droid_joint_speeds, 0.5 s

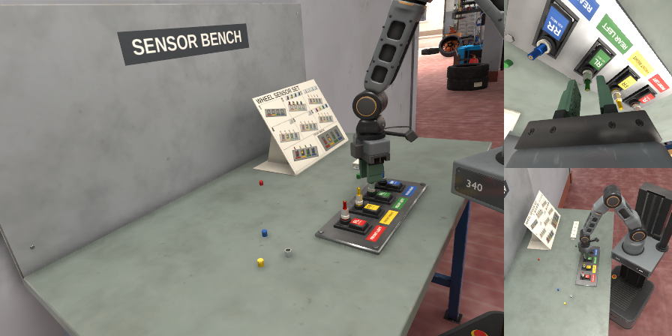R joints 53 29 130 0 21 138, 264 -269 78, 0 0 -100, 19 98 0, 29. Torso joints 545. Base. Camera 794 404 435, -28 -90 -34, -93 34 -13

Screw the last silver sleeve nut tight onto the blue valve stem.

[-0.36, -0.11, -0.17, -0.01, 0.27, -0.50, 0.68, 0.000, 0.000, 0.000, 0.000]
